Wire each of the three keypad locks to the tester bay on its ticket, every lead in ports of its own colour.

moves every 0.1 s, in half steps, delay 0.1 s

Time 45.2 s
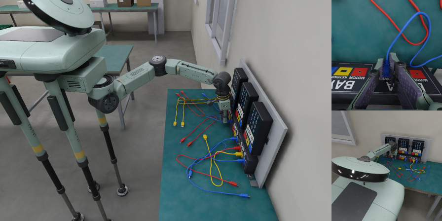C536 R582681472520598500500500600011e491621518

R523502500
R516502501
R510500500500498497500
R504500502
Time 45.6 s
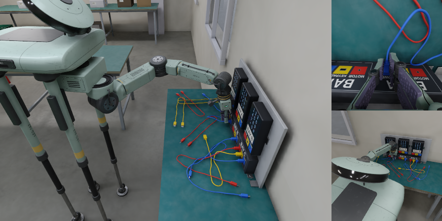C536 R582681472521598500500500600011e492621517

R498500501499498498500
R497498502500500500500
hold
hold
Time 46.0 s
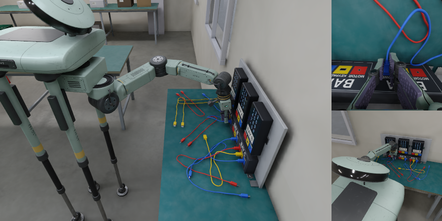C536 R582681472521598500500500600011e491621518

hold
hold
hold
hold
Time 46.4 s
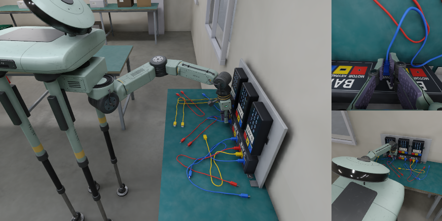C536 R582681472521598500500500600011e491621518

hold
hold
R500500500500500500500
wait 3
R498500501500500500510
hold
R498498501
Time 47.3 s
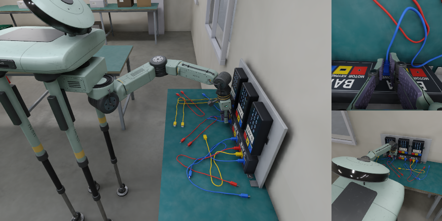C536 R582681473521598500500500600017e491621518

R500498500500498500500
hold
hold
R498498501
R491484502500498500500
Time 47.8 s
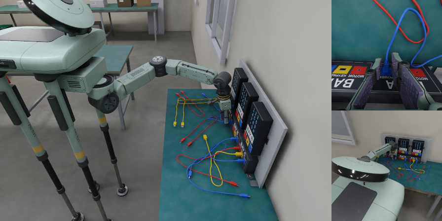C536 R582681473521598500499500600021e491621518

R479466506500490500500
R462444519500466500500
R443436537500442500500e456446525
R432446563500426500500e442444533
